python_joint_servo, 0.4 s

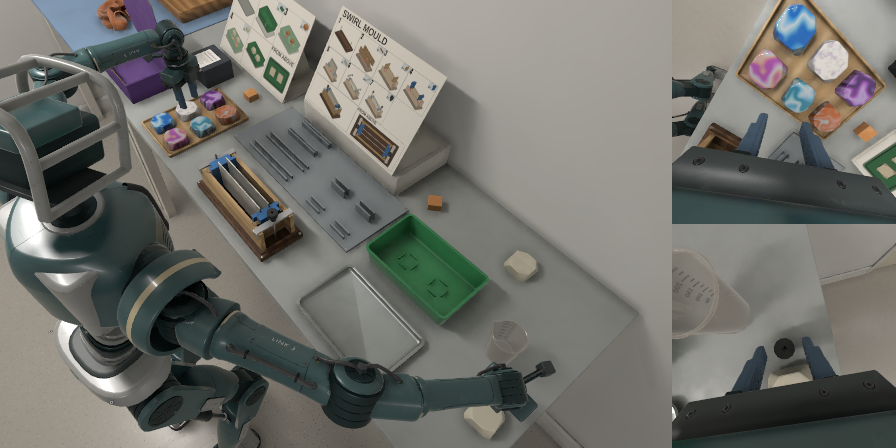R joints 84 77 -115 44 -52 46 -34, 436 -725 27, 41 -7 -91, -19 -98 -1, 50. L joints 94 58 -94 73 -88 90 120, 526 422 145, 0 -1 -100, 96 26 0, 45. Torso joints 415. Base. Camera -71 -669 1087, 46 39 -80, 66 -75 1
right.servo_j([1.461, 1.340, -2.014, 0.771, -0.912, 0.808, -0.599])
right.gripper.move(0.050)
left.servo_j([1.636, 1.016, -1.636, 1.280, -1.530, 1.566, 2.098])
left.gripper.move(0.045)
torso.move(0.415)
base.move(0.000, 0.000, 0.000)

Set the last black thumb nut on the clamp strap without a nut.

right.servo_j([1.440, 1.334, -2.011, 0.765, -0.893, 0.796, -0.610])
